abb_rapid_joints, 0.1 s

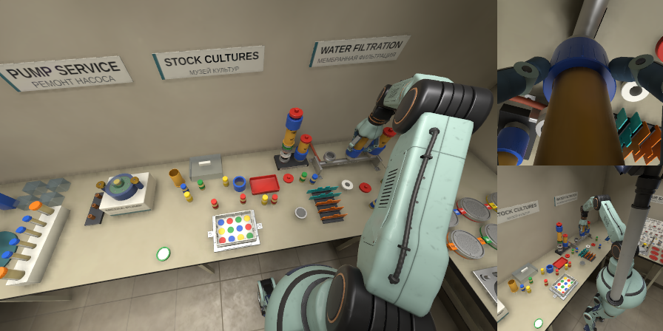R joints 35 52 66 4 57 152, 517 -368 142, 1 0 -100, -99 16 -1, 53, tips 0 -35 146, 30 17 146, -30 17 146. Torso joints 307. Base. Head -9 54. Camera 42 199 770, 57 -9 -81, -15 -99 0
MoveAbsJ [35.0,52.1,66.5,4.0,56.7,152.4], vmax, fine, tool0;
g_MoveTo 53.3;
Set_thumb [0.0,-35.3,146.0];
Set_index [29.7,17.0,145.5];
Set_middle [-30.2,16.7,145.9];
Set_torso [307.0];
Set_base [0.0,0.0,0.0];
Set_head [-8.6,54.4];

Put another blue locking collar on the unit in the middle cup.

MoveAbsJ [35.2,52.2,66.3,4.5,56.9,167.3], vmax, fine, tool0;
g_MoveTo 38.6;
Set_thumb [0.0,-27.3,144.0];
Set_index [19.7,11.9,142.5];
Set_middle [-20.1,10.7,142.9];
Set_base [0.0,-0.2,0.0];
